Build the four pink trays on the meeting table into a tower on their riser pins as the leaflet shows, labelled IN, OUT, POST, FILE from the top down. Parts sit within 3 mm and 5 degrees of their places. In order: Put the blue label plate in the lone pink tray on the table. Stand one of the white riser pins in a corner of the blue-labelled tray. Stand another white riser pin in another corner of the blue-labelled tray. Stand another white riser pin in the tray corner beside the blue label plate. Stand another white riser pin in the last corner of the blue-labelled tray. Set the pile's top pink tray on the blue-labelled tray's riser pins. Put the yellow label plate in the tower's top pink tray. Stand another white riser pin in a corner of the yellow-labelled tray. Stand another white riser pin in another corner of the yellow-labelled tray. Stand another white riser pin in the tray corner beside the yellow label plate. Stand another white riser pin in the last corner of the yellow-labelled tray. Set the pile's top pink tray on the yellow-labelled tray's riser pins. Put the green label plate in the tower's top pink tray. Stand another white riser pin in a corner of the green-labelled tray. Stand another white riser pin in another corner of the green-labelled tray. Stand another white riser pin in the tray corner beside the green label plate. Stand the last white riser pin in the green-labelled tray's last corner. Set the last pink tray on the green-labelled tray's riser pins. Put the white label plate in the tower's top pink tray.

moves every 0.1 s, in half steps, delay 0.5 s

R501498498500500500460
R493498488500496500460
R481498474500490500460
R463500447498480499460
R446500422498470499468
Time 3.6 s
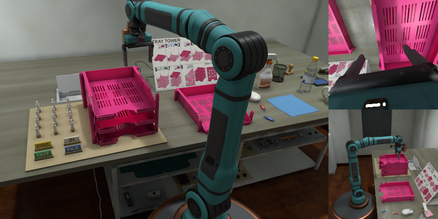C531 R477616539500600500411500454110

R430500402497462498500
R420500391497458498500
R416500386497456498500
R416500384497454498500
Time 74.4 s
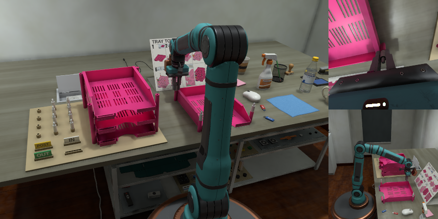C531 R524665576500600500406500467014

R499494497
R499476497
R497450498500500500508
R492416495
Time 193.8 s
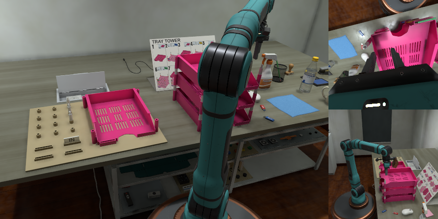C531 R590602528501600500406501465042

R351530485
R352534486
R352534486
R352536486
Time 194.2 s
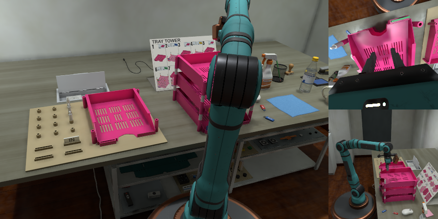C531 R569605526501600500406501465042

R352538486
R352540486
R354542487
R354542487
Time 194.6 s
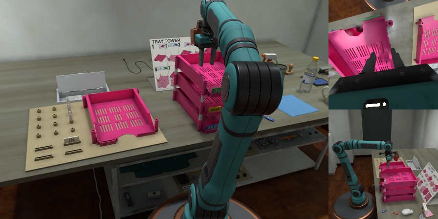C531 R545610524501600500406501465042

R354540487
R354540487
R354542487
R352544486
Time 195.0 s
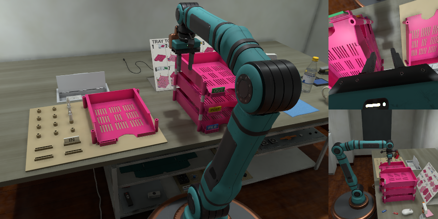C531 R522616522501600500406501465042

R352544486
R354544487
R354544487
R354544487
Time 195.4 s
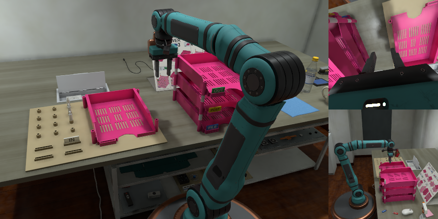C531 R499623520501600500406501465042

R355544485
R355546485
R355546485
R354546487
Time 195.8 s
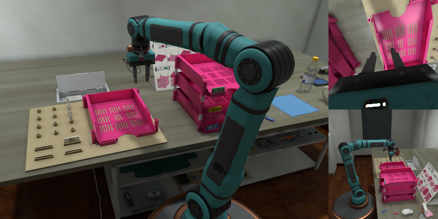C531 R476630517501600500406501465042

R356546488
R356546488
R356550488
R358552487
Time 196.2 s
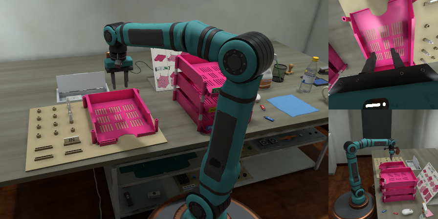C531 R453637515501600500406501465042

R360558488
R367564488
R378568490
R410568492
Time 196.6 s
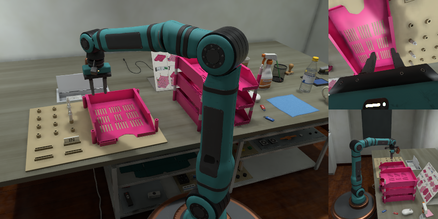C531 R430644513501600500406501465042

R444560495
R473540497
hold
hold
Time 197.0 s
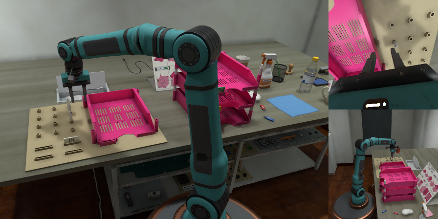C531 R406655511501600500406501465042

hold
hold
hold
hold
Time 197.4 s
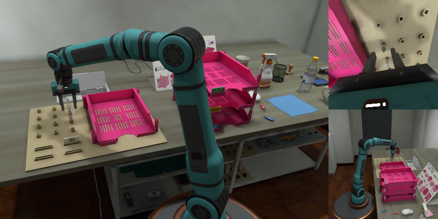C531 R401662510501600500406501465042

R506498502
hold
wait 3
R502512501
R502530501
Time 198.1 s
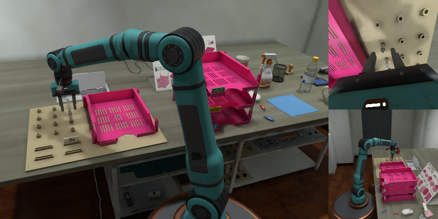C531 R401662511500600500406500465042

R502550501
R501560498
R501556498
R501546498
R503526499
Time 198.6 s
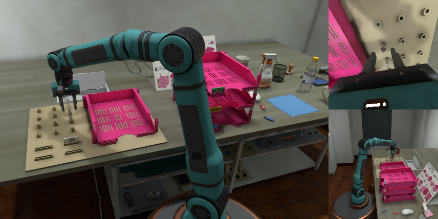C531 R401663511500600500406500465042

hold
hold
R503498499500500500460
R503498499500500500460
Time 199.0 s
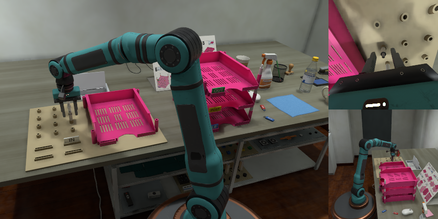C531 R401672511501600500406500465042

R501498498500500500460
hold
hold
hold
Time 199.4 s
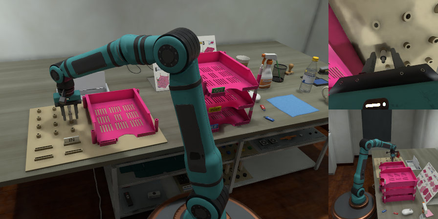C531 R401675511500600500406500465042

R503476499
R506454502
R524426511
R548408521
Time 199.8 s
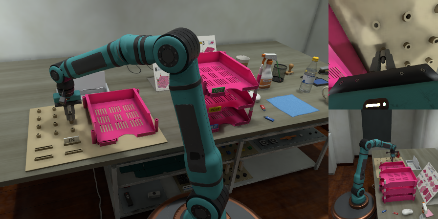C531 R401675511501600500406500465014

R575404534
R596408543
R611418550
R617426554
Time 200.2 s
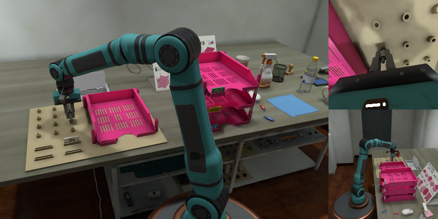C531 R402670511500600500406500465014

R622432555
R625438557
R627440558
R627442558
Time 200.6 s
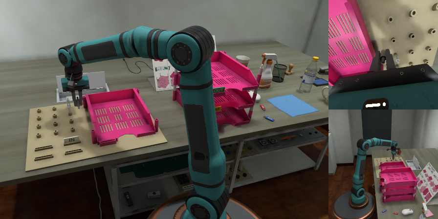C531 R415656518500600500406500465014

R627444558
R628444559
R628446559
R628446559
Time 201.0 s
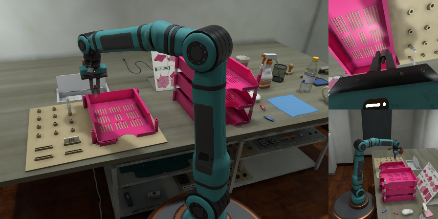C531 R434645527500600499406500465014

R627446558
R628444559
R628444559
R628444559
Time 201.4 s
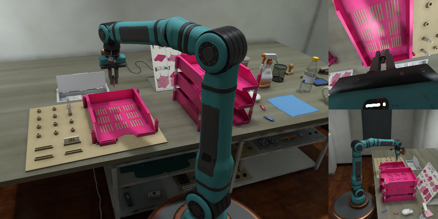C531 R454637536500600499406500465014

R627446558
R627446558
R627444558
R628444559
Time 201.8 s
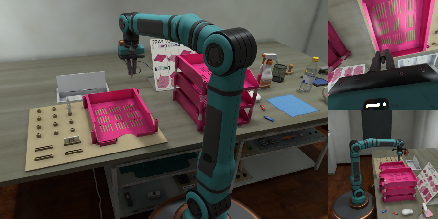C531 R474628546500600499406500465014

R628446559
R628448559
R628448559
R628450559
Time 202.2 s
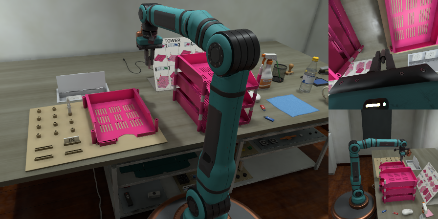C531 R493620555500600499406499465014

R630454560
R630458560
R632462561
R632466561
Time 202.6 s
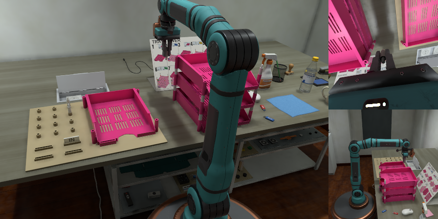C531 R514612565500600499406499465014

R634472562
R634476562
R634484562
R635490561
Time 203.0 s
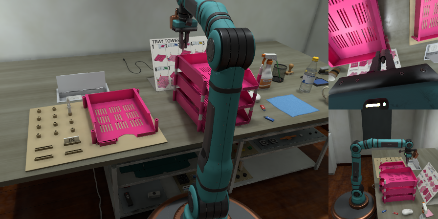C531 R534605575500600500406500465014

R635498563
R635506561
R628520559
R616534553
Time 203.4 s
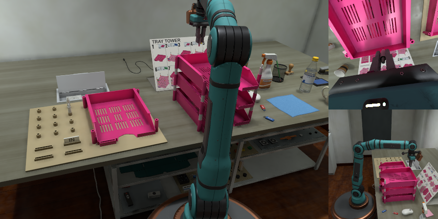C531 R555601585500600500406500465014

R587544539
R554546523
R525534509
hold
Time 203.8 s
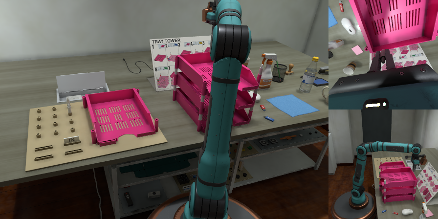C531 R576602595500600499406500465014

hold
hold
hold
hold
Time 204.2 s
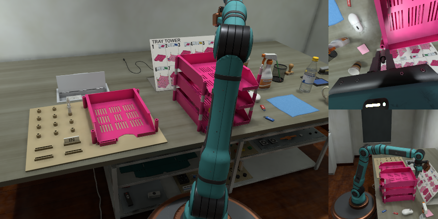C531 R587609601500600499406500465014

hold
R498498496
R496496495
hold
R496496495
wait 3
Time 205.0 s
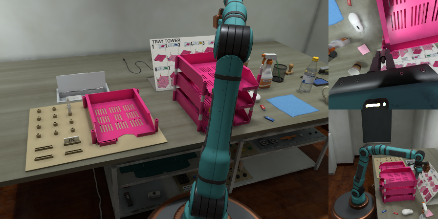C531 R588610601500600500406500465014

R499508497
R499518497
R499528497
R499532497
R499532497
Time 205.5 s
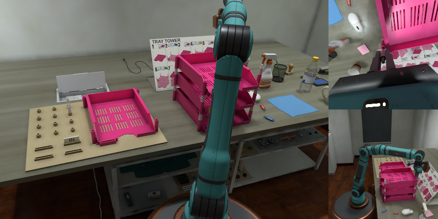C531 R587610601500600500406500465014

R499528497
R499518497
hold
hold
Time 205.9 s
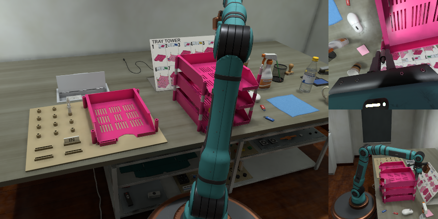C531 R587614601500600500406500465014

hold
R498498499500500500528
hold
hold
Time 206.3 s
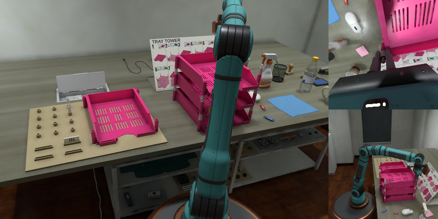C531 R587618601500600500406500465014

hold
R499486497
R499466497
R492438495
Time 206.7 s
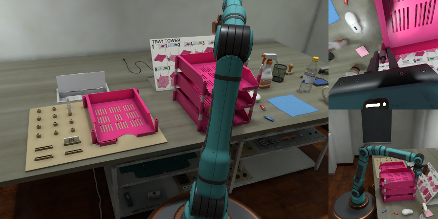C531 R587618601500600500406500465042

R479410489
R450406477
R416426465
R386458455
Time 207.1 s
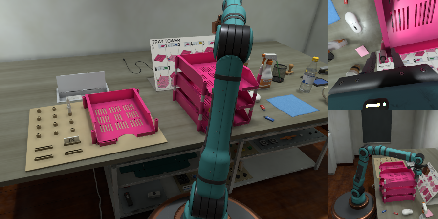C531 R587617601500600500406500465042

R369484449
R363502447
R361512446
R361518446
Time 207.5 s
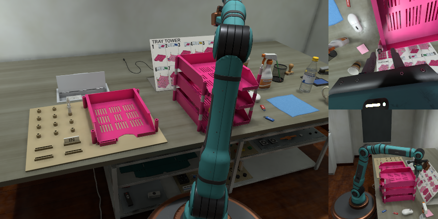C531 R581604598500600500406500465042

R364520445
R364522445
R364524445
R363526447
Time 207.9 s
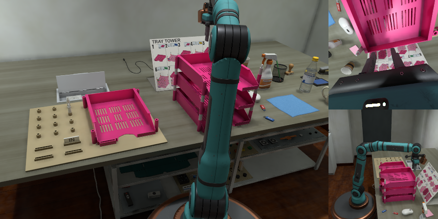C531 R560603591501600500406501465042

R363528447
R363528447
R365530447501500503500
R365532447
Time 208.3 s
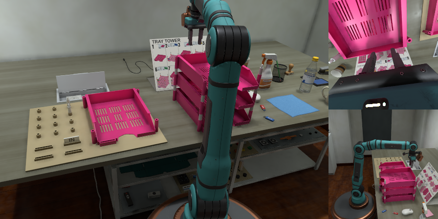C531 R539606582501600500406501465042

R365534447
R364534448
R366536449
R366538449
